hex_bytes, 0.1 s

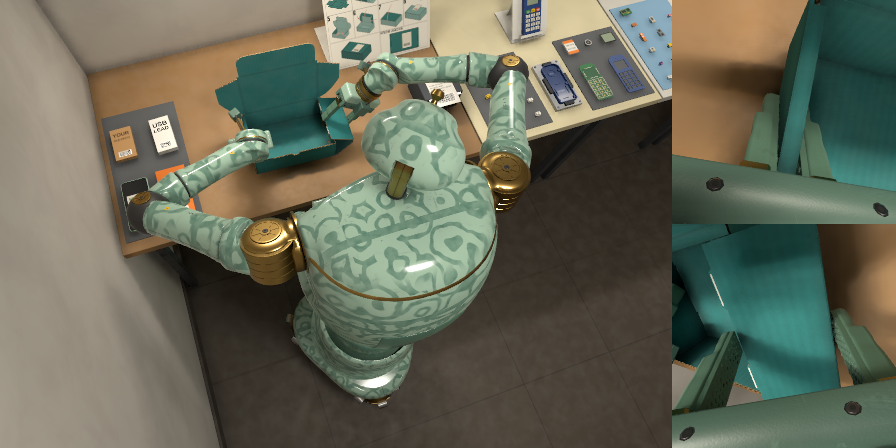R 55 1171 764, -56 82 -13, 79 58 23, 70. L -191 1221 711, -16 83 54, 96 -1 29, 9. Base. Camera 2046, 4 93 36, 100 -4 0

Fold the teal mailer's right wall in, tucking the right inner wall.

80D78385478D8B3805792800800800800800800EC7800800800
